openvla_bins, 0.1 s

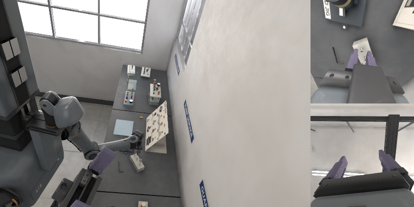R -103 130 342, 53 -62 -58, 19 -58 79, 94. L -160 396 1587, -17 77 62, 99 12 12, 26. Base. Camera 1398, 17 -77 -62

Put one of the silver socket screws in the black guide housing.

128 128 128 128 128 128 255 127 132 131 128 128 128 72 128 128 128
